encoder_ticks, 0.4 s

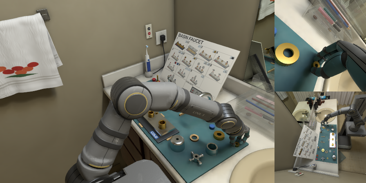R joints 82 31 -19 95 31 20 -26, 7 -536 23, 1 0 -100, -9 -100 0, 14, tips 13 24 104, 20 51 105, 5 52 105. Torso joints 450. Base. Camera -302 -14 630, 77 -35 -54, -47 -87 -11
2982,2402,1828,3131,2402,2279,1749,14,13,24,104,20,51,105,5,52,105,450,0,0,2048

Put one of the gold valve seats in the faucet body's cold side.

2941,2324,1809,3191,2371,2295,1758,0,14,33,102,19,47,104,5,47,103,450,0,0,2048
